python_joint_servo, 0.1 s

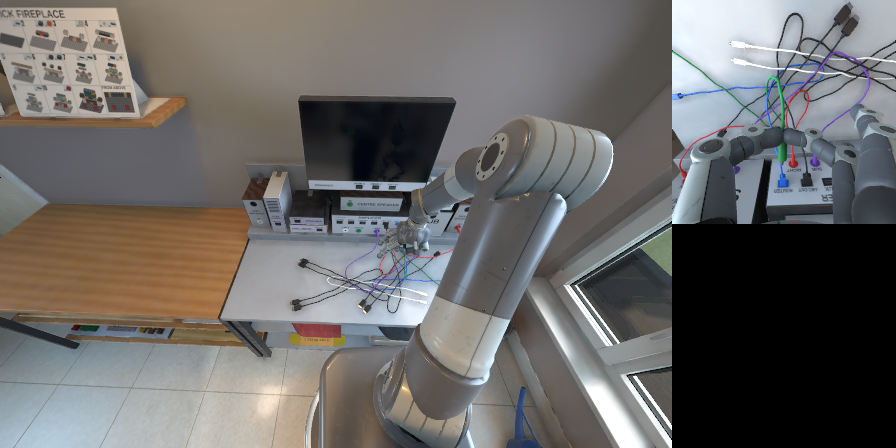R joints 31 27 16 118 -23 38 -94, 528 -141 195, 6 -1 -100, 21 98 0, 0, tips 0 -13 158, 30 95 176, 0 8 161, -30 95 176. Torso joints 812. Base. Camera 19 153 921, 68 -3 -74, -4 -100 0
arm.servo_j([0.535, 0.478, 0.280, 2.053, -0.400, 0.666, -1.635])
arm.gripper.move(0.000)
arm.move_thumb(0.000, -0.013, 0.158)
arm.move_index(0.030, 0.095, 0.176)
arm.move_middle(0.000, 0.008, 0.161)
arm.move_ring(-0.030, 0.095, 0.176)
torso.move(0.812)
base.move(0.000, 0.000, 0.000)

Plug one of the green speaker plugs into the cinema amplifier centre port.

arm.servo_j([0.447, 0.520, 0.302, 2.032, -0.437, 0.649, -1.614])
arm.move_thumb(0.000, 0.000, 0.150)
arm.move_index(0.030, 0.094, 0.176)
arm.move_middle(0.000, -0.013, 0.147)
arm.move_ring(-0.030, 0.094, 0.176)
base.move(0.000, 0.000, 0.001)
